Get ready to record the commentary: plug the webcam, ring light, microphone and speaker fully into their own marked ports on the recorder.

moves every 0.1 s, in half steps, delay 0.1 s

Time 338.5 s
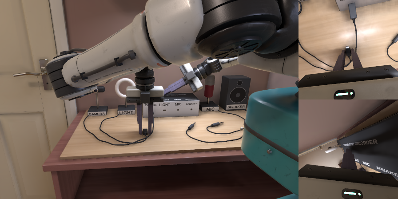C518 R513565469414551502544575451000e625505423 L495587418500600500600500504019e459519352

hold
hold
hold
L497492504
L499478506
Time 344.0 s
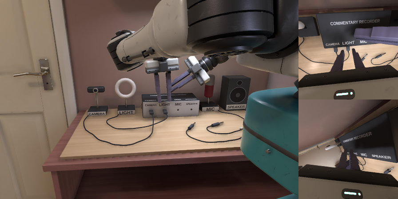C518 R523558465420560501552570451010e634491425 L516565449512599497598488517031e485508380

R561498459500498474500 L508486513494478475500
R545502459501498472507 L507490517496478475493
R530508456501500472500 L509494520498478473500
R517510456501502470504 L509498520500476474497
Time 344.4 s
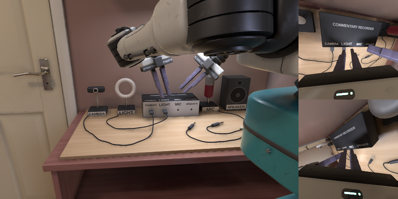C518 R536558457433574502565560453013e639472423 L517561452532595496590471532020e486507381

R509512457499502469500e445446479 L509500522500476476500
R503514458499502469503e443460478 L508500524500476476496
R503518460499502469500e437468477 L510500526500476474500
R501520458499502469504e435474477 L508502526502476474497
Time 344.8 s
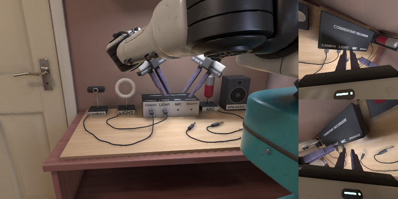C518 R539560448451587503575545452020e628460418 L519560457550587503576455548013e485509380

R501522456497504469500e437486479 L508502524504476474500
R501526458497506469503e438496482 L510500526504474474500
R501530458497506471500e440506484 L508500528504474476500
R501534458497506471503e441516486 L506500527506474477490
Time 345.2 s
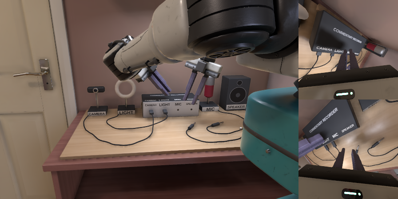C518 R539565439472596503582525449027e614456413 L521560463564575516555441559010e483515377

R501536458497506471500e445526489 L506502525506472477500
R501536460496506473500e451534492 L506500525508474477500
R501530468495504479500e463530494 L504500523507478481500
R501520480496504487500e474522496 L503500519505482485500
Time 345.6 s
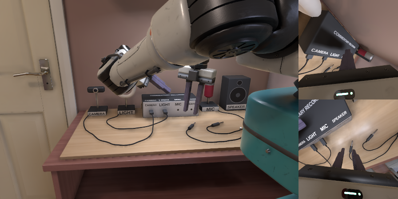C518 R540573429494600501583506445030e602461410 L522560469571562533531430565000e480523372

R500510490499502494500e488512498 L502500511504490490500
R499504496500500498503 L502500502
hold
hold
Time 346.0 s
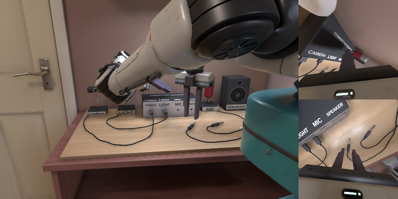C518 R540575427500600500582500443030e599465410 L523560471573556540520427565000e479527369

hold
hold
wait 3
L503498496
hold
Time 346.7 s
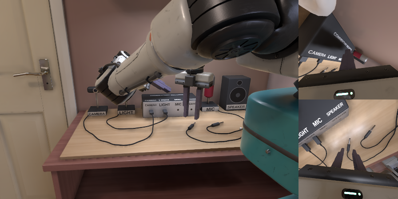C518 R540575427500600500582500443033e599465410 L523560471573556540520427565000e479527369

hold
hold
R500510500
R500524500e500522510
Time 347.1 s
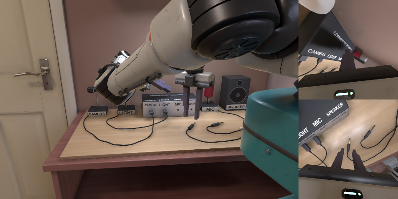C518 R540576427500600500582500443033e599465410 L523560471573556540520427565000e479527369

R500540498e501538516
R502548498e503542517
R500540498e502536512
R500526500e499526508
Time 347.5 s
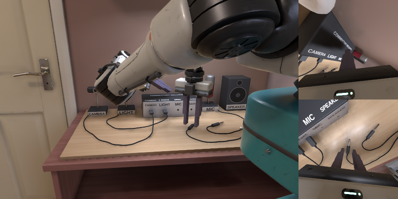C518 R540583426500600500582500443033e599471413 L523560471573556540520427565000e479527368

R500514500e499514504
hold
hold
R500498500500500500467
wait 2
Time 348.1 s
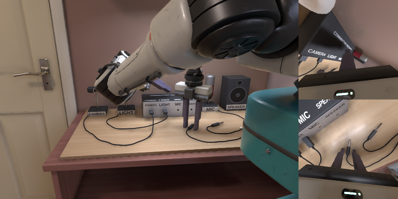C518 R540587426500600500582500443033e599475414 L523560471573556540520427565000e479527369

hold
hold
hold
hold
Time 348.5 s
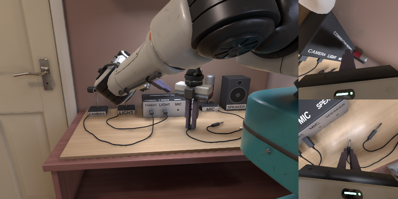C518 R540587426500600500582500443012e599475414 L523560471573556540520427565000e479527369

hold
R500490500500494500500 L500512500
R498478502500484500500e511498506 L500524500
R495468507500474500500e520504511 L500532498
R492468513500468500500e520514513 L500532498
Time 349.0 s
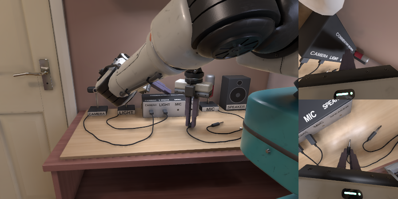C518 R539583426500600500587500450012e600474414 L523563470573556540520427565000e479528369

R487476520500466500500e513520510 L501528496
R484488526500466500500 L501536496
R480496533500466500500 L501538496
R480502535500466500500
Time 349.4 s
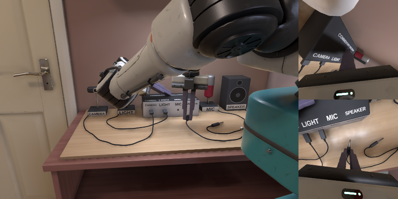C518 R536578431500600500597500474012e603478416 L523564470574553542519425563000e480529368

R484504538500466500500
R488506538500466500500
R492506535500470500500
R495506530500478500500
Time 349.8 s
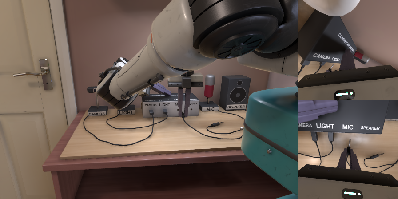C518 R533579438500600500600500499012e600484416 L523564470574553542519424563000e480529368

R495504517500488500500
hold
R500502502
hold
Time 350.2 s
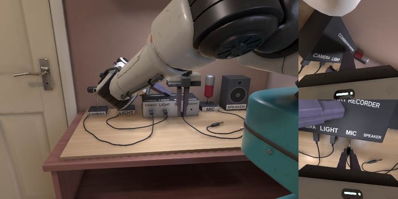C518 R533579441500600500600500507012e598487415 L523564470574553542519424563000e480529368

R499502504
R497504506
R494504509
R496504513
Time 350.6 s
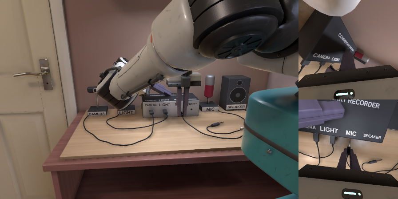C518 R533579441500600500600500507012e598487415 L523564470574553542519424563000e480529368

R497502518
R498502522
R498502524
R499502530
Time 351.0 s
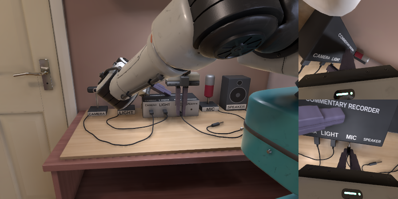C518 R532579444500600500600500507012e597489414 L523564470574553542519424563000e480529368

R499502530
R499502532504500501500
R499504532
R498504536508500499500
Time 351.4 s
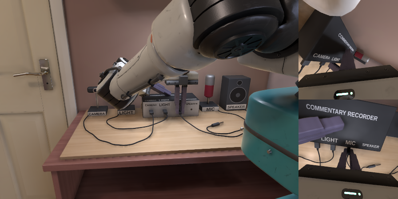C518 R532579447500600499600500508012e594492413 L523564470574553542519424563000e480529368

R498504536510500500500
R499502530
hold
hold
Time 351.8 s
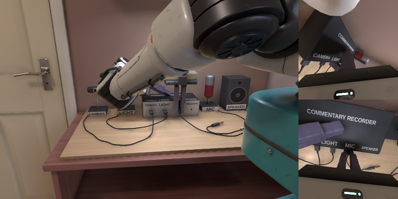C518 R532580450500600501600499508012e593493412 L523564470574553542519424563000e480529368

hold
R500502512502502502500
R499500504498502502500
R500500502
hold
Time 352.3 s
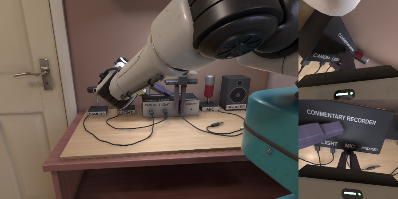C518 R531580450500600500600500507012e593493412 L523564470574553542519424563000e480529368

hold
R500502502500500500519
hold
hold
hold
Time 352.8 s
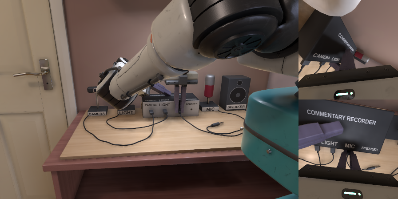C518 R531580450499600500600501507012e594493412 L523564470574553542519424563000e480529368

hold
hold
R497500504
R498490502
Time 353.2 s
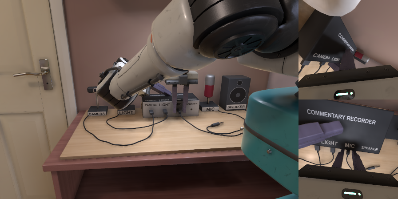C518 R532579450500600500600500507031e594493412 L523564470574553542519424563000e480529368

R500478498498502500500
R513470494498512500500
R522470487500522500500
R531480483500530500500
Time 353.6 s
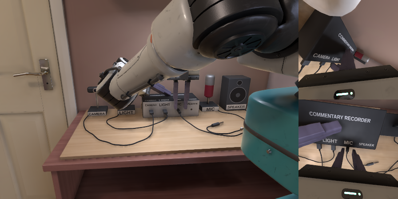C518 R533574448500600500600500501031e596488414 L523564470574553542519424563000e480529368

R535496482498536500500
R537504482498538500500e537466512
R537504484498538500500
R537502484498538500500
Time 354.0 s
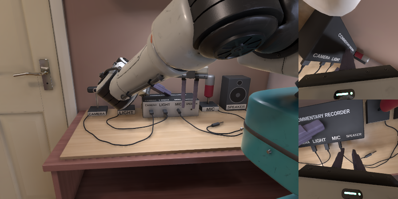C518 R541572444499600501597501475031e606479418 L523564470574553542519424563000e480529368

R539502484498538500500
R537504482498536500500
R537504482498536500500
R537502482498538500500
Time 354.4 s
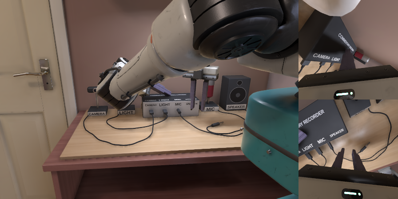C518 R549572440499600501587501451031e614473419 L523564470574553542519424563000e480529368

R537502484498538498500
R537502484498538498500e532486503
R537504482498536500500e538490504
R537506482498536500500e538494504
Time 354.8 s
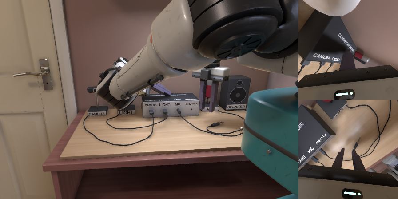C518 R558572435500600500567500426031e621468420 L523564470574553542519424563000e480529368

R535508484498536500500e536502506
R526514490500528500500e530504505
R515522494500516500500
R506518499
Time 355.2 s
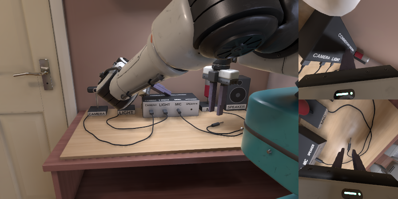C518 R565574431499600501549501413031e628468421 L523564470574553542519424563000e480529368

hold
hold
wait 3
R499506506
hold
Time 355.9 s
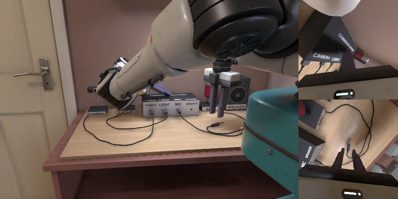C518 R565575431500600500548501412031e629468421 L523564470574553542519424563000e480529368

hold
R497502504
hold
hold
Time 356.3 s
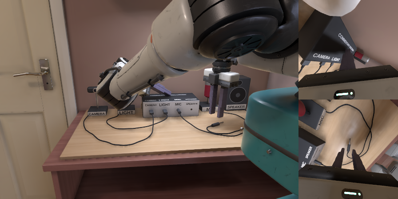C518 R565575432500600501548501412031e628469421 L523564470574553542519424563000e480529368

R500512502
R500522502
R498536502e495528507
R498548500e498546512
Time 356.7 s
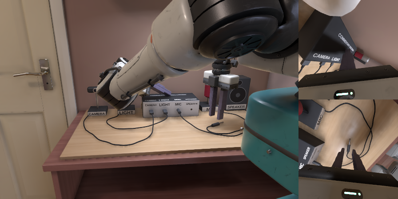C518 R565577431500600500548500412031e628470421 L523564470574553542519424563000e480529368

R500546502
R499534504
R498518502
R500508502
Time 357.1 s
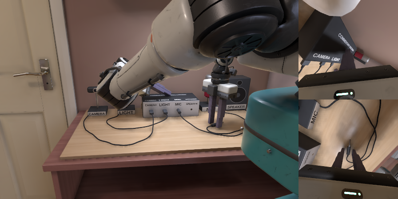C518 R565586431500600500548500412031e627477423 L523564470574553542519424563000e480529368

hold
R499502504498500500469
hold
hold
hold
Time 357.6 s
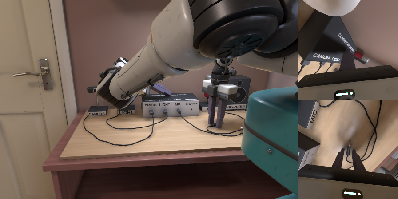C518 R565587431500600500548500412031e627478423 L523564470574553542519424563000e480529368

hold
hold
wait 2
R497494504500490500500
R497482504500480500500
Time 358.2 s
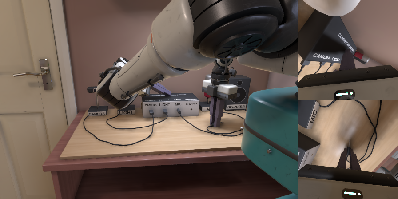C518 R565586431500600500549500413012e627478423 L523564470574553542519424563000e480529368

R493476505500472500500
R487478506500466500500
R484482510498464498500
R480486511498464500500
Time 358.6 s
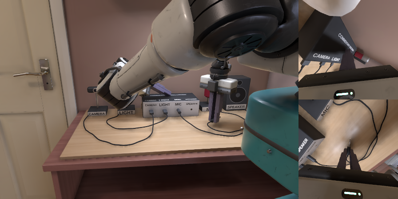C518 R563581432500600500567500426012e628476423 L523564470574553542519424563000e480529368

R478492511500464500500
R474496510500464500500
R472500512500464500500
R471500514500464500500
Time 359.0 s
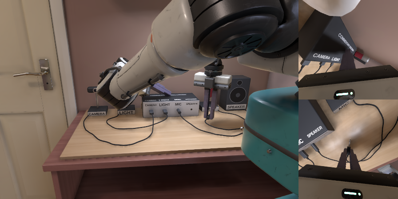C518 R558579433500600500585500447012e625478423 L523564470574553542519424563000e480529368

R471502516500464500500
R471504516500464500500
R475504518500464500500
R476504520500464500500
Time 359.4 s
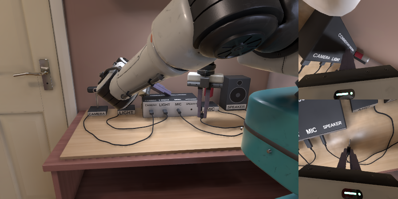C518 R553579435500600500595500469012e620481423 L523564470574553542519424563000e480529368

R478504521500464500500
R484506522500464500500
R488506522500470500500
R492506521500478500500
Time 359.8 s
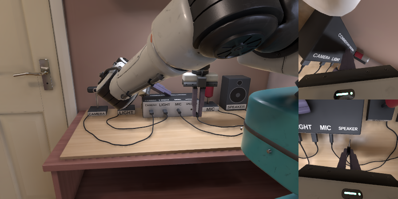C518 R548579440500600500600500499012e616485422 L523564470574553542519424563000e480529368

R498504514500488500500
hold
hold
R499504506500500500500
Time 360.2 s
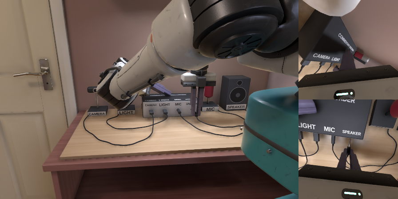C518 R548579442500600500600500507012e615486422 L523564470574553542519424563000e480529368

R498504512
R498504514
R497502516
R497502520
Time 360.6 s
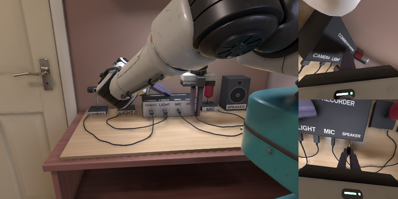C518 R547580444500600500600500507012e614487422 L523564470574553542519424563000e480529368

R498502524
R499502528
R499502528500500500500
R499502532502500500500
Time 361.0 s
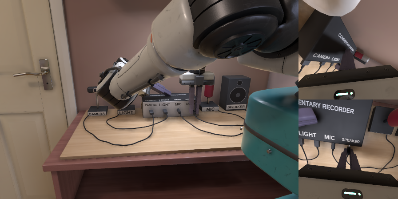C518 R547580448500600500600500507012e613488421 L523564470574553542519424563000e480529368

R499504532504500501500
R498504534508500499500
R497504532
R498504526506500501500
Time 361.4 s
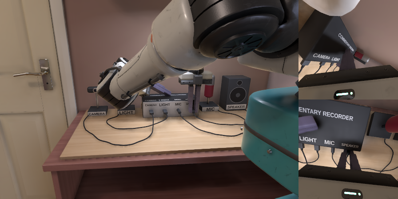C518 R547580451501600501600499508012e611490421 L523564470574553542519424563000e480529368

hold
hold
R500502514502502502500
R499502504500502502500
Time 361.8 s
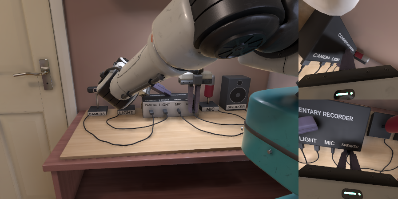C518 R547580451501600501600499508012e611490421 L523564470574553542519424562000e480529368

R500502502500500500500
hold
L501540496
hold
R500502502498500500519 L501538496
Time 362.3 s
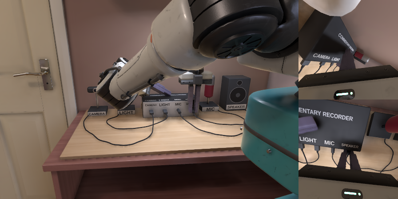C518 R547580451500600500600500508012e611490421 L523564470574553542519424563000e480529368

L501526496
R500500502 L500510498493500505510
R500492502e496488499 L498478498493500505507
R500480500 L491444494495500503522
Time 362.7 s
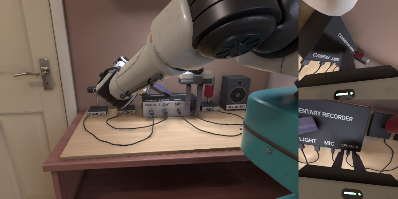C518 R547579451500600499600500508031e612490421 L523564470573555541520426565000e480529368

R499460494 L475422490
R502446488 L461432479500500500526
R501442480 L464454482
R501448472 L478474488
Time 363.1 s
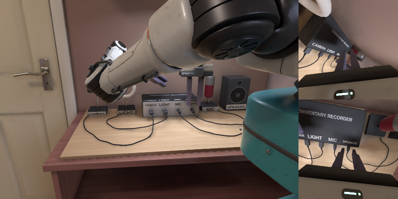C518 R547570450500600500600500508031e613484421 L517550467572556541520427565025e474525366

R502462476 L491488494
R503476484
hold
hold
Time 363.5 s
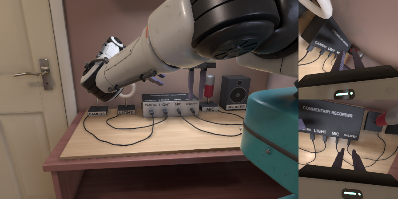C518 R547562445500600500600500508031e616477421 L515547466572556540520427565030e472524365

hold
hold
R498500500
R501498496
hold
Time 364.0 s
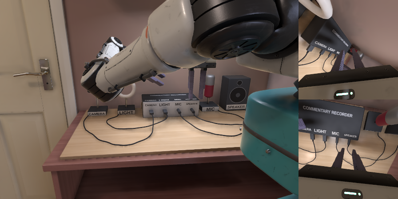C518 R547562445500600500600500508031e616477421 L515547466573556540520427565030e472524365

hold
hold
hold
hold
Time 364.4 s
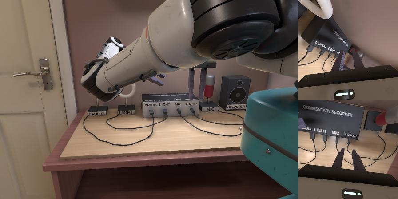C518 R547562445500600500600500508031e616477421 L515547466573556540520427565030e472524365

hold
hold
hold
hold
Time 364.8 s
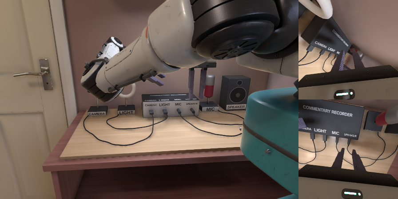C518 R547562445500600499600500508031e616477421 L515548466573556540520427565030e472524365

hold
hold
hold
hold
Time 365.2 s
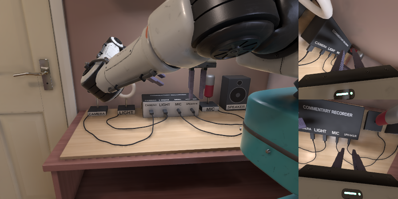C518 R547562445500600499600500508031e616477421 L515548466573556540520427565030e472524365

done
